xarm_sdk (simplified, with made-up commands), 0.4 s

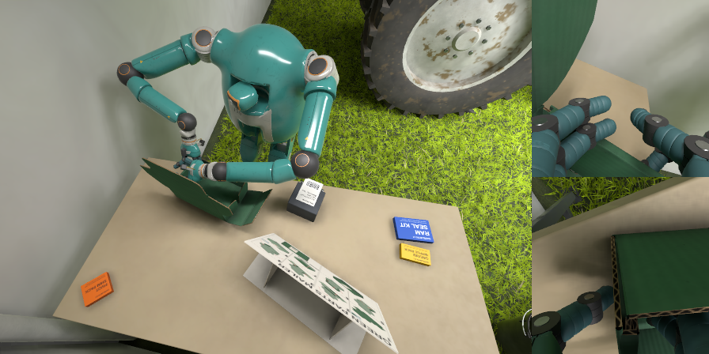R 380 -166 33, 35 7 -93, 2 100 8, 7, tips 0 -12 144, 12 12 146, -12 12 146. L 443 -179 109, 14 -92 -37, -88 -29 38, 15, tips 0 18 146, 12 -17 147, -12 -11 145. Base. Camera 787 402 898, -50 -25 -83, -44 90 0
right.set_servo_cartesian([380.2, -165.6, 32.6, 174.8, 20.4, 177.3])
right.set_gripper_position(49)
right.move_thumb(0.0, -12.2, 143.9)
right.move_index(11.5, 12.1, 145.7)
right.move_middle(-11.5, 12.3, 145.6)
left.set_servo_cartesian([443.2, -179.2, 108.9, 134.3, -58.2, -31.0])
left.set_gripper_position(100)
left.move_thumb(0.0, 18.1, 145.7)
left.move_index(11.5, -16.6, 146.6)
left.move_middle(-11.5, -11.0, 145.4)
base.move(0.0, 0.0, 0.0)

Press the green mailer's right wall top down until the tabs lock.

right.set_servo_cartesian([381.7, -165.6, 31.8, 174.7, 20.3, 177.3])
right.set_gripper_position(51)
right.move_thumb(0.0, -15.2, 145.9)
right.move_index(11.5, 7.5, 146.3)
right.move_middle(-11.5, 8.2, 146.6)
left.set_servo_cartesian([439.8, -172.2, 121.4, 133.4, -56.6, -30.4])
left.set_gripper_position(216)
left.move_thumb(0.0, 18.5, 145.9)
left.move_index(11.5, -17.0, 146.7)
left.move_middle(-11.5, -45.0, 150.5)
base.move(-0.1, -0.1, 0.0)
